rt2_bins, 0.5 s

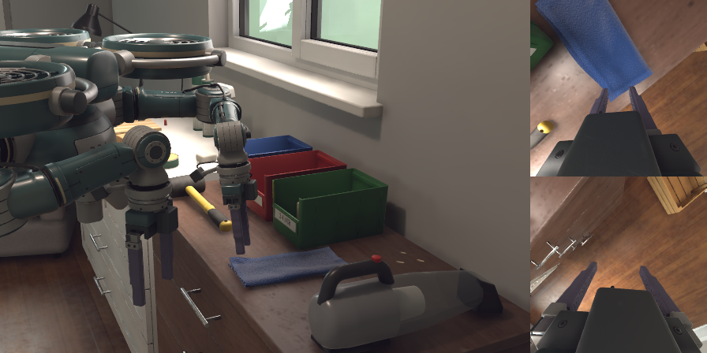R 349 -190 963, 0 0 -100, 0 -100 0, 80. L 377 128 902, 13 -3 -99, 14 -99 5, 38. Camera 810 -965 1445, -32 89 -32, 94 34 1

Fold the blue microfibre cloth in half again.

0 128 128 128 128 128 128 0 131 120 129 139 135 59 133
